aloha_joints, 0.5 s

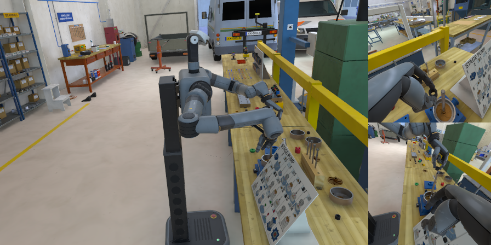R joints -39 75 35 118 123 -78 -36, 332 -381 283, -32 27 -91, 64 77 0, 24, tips 17 27 124, 25 67 124, 6 67 125, -13 40 66. L joints 58 33 -63 116 46 -65 76, 475 -150 308, -24 -36 -90, -90 42 7, 7, tips 16 -29 123, 25 -61 125, 6 -45 64, -13 -42 57. Torso joints 800. Base. Camera -37 -1557 933, 0 92 -38, 100 -3 -7
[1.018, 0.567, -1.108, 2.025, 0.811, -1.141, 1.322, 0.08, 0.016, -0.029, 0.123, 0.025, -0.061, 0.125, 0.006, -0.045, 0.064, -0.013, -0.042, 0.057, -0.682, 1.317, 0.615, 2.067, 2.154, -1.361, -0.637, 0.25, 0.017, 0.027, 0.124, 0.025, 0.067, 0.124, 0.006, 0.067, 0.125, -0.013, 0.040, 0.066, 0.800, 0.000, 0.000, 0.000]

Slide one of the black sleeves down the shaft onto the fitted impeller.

[1.037, 0.514, -1.123, 1.989, 0.808, -1.159, 1.342, 0.00, 0.018, -0.038, 0.121, 0.024, -0.052, 0.123, 0.006, -0.044, 0.064, -0.013, -0.042, 0.057, -0.681, 1.317, 0.614, 2.065, 2.155, -1.362, -0.638, 0.26, 0.017, 0.026, 0.124, 0.025, 0.068, 0.124, 0.006, 0.068, 0.124, -0.013, 0.040, 0.067, 0.800, 0.000, 0.000, 0.000]
